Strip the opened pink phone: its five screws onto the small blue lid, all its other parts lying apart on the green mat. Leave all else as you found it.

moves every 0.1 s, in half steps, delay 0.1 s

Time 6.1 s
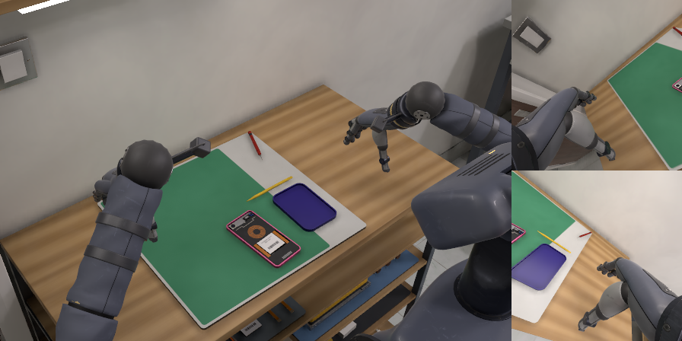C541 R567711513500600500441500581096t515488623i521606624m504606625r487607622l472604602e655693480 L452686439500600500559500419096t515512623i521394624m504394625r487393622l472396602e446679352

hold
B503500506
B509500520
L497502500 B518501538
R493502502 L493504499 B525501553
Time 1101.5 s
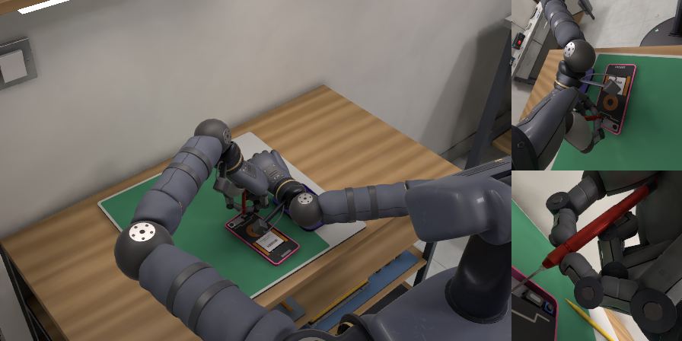C541 R503736525475564573448428545000t535565602i521542564m505540564r490538559l478538555e609709476 L499734489478597508403479489000t518464607i519443608m506455563r490457556l478458551e460680412

L498502499500488500500
L498502499500490500500
hold
L500502500500498500500
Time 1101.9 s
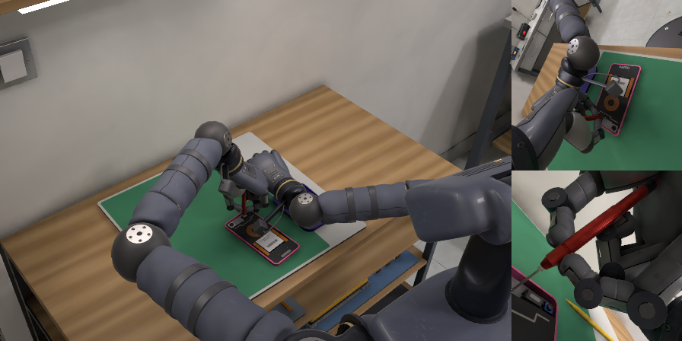C541 R503736525475564573448428545000t535565602i521542564m505540564r490538559l478538555e609709476 L499734489478597506404479480000t518464607i519443608m506455563r490457556l478458551e459680411

Li501505498
Lt501492495i501506497
hold
hold
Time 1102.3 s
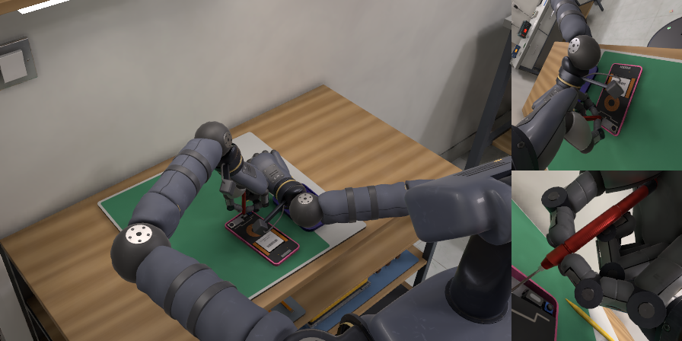C541 R503736525475564573448428545000t535565602i521542564m505540564r490538559l478538555e609709476 L499734489478597506404479479000t518464607i519443608m506455563r490457556l478458551e459680411

Lt500492496
hold
L500502500500496500500
L500504500500492500500
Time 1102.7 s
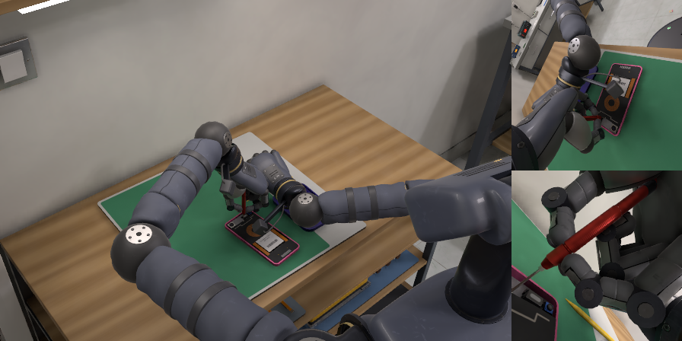C541 R503736525475564573448428545000t535565602i521542564m505540564r490538559l478538555e609709476 L499734489478597506404479480000t518464607i519443608m506455563r490457556l478458551e459680411

L500504500500486500500
L497504500500482500500
L497504500500476500500
L497504500500472500500
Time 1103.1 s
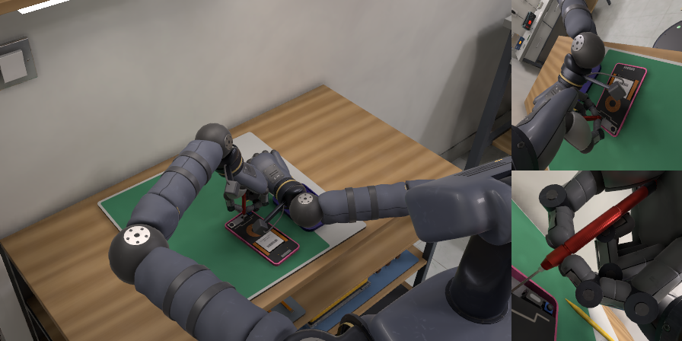C541 R503736525475564573448428545000t535565602i521542564m505540564r490538559l478538555e609709476 L498734489477597504407479470000t518464607i519443608m506455563r490457556l478458551e458680410

L497504500500470500500
L499504502500470500500e495486493
L499504502500470500500
L497504500500470500500
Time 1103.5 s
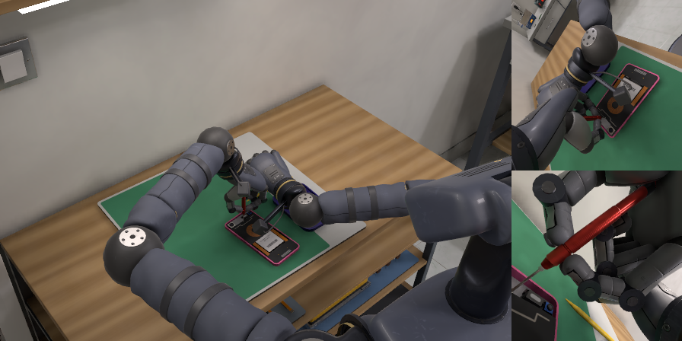C541 R503736524475564573448428545000t535565602i521542564m505540564r490538559l478538555e609709476 L498734489477597499415479451000t518464607i519443608m506455563r490457556l478458551e457678408

L498504499500468500500
L498504499500468500500
L497504500500470500500
L497504500499470502500
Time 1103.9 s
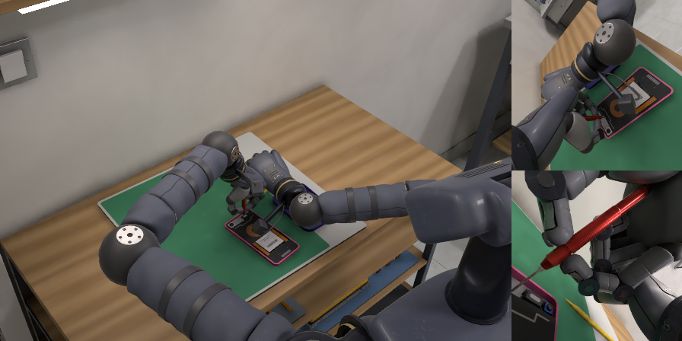C541 R503736525475564573448428545000t535565602i521542564m505540564r490538559l478538555e609709476 L498734489478597493429480433000t518464607i519443608m506455563r490457556l478458551e456676406

L498504499499470502500
L500504500500470500500
L498504499500470500500
L498504499500468500500e502488501
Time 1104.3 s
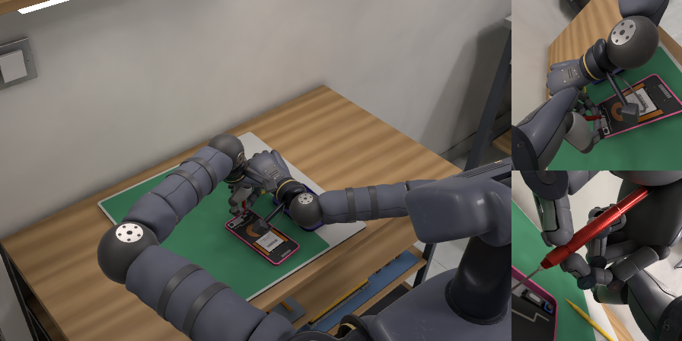C541 R503736525475564573448428545000t535565602i521542564m505540564r490538559l478538555e609709476 L498734488480597488445479419000t518464607i519443608m506455563r490457556l478458551e456674406

L500504500500468500500
L500504500500470500500
L498504499500470500500
L498504499500470500500
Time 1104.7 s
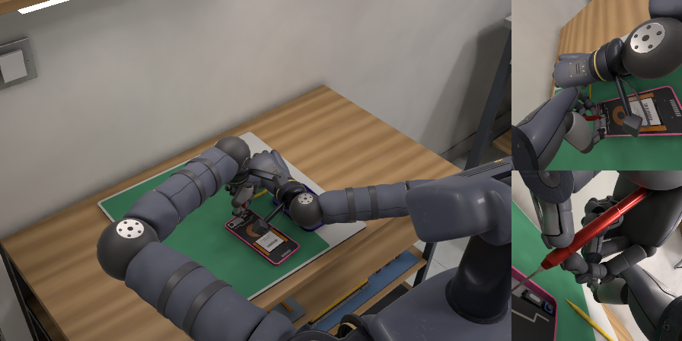C541 R503736524475564573448428545000t535565602i521542564m505540564r490538559l478538555e609709476 L498734488484597484466479408000t518464607i519443608m506455563r490457556l478458551e456672406

L500504500499476502500
L500504500499482502500
L500504500500490500500e503492503
hold
